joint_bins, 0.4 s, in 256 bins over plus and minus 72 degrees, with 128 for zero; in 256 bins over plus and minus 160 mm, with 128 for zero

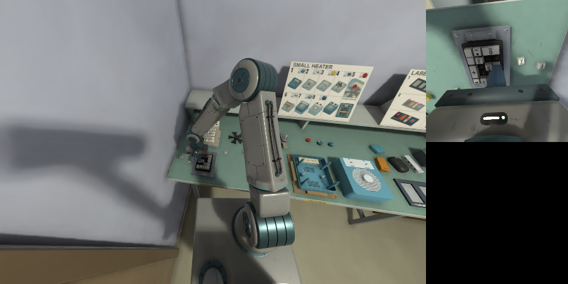R joints -6 44 33 121 -50 30 -95, 414 235 52, 0 -1 -100, 13 99 -1, 0. Torso joints 563. Base. Camera -3 151 766, 60 1 -80, 1 -100 0

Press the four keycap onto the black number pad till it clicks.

126 130 126 127 126 126 130 0 128 128 128 128
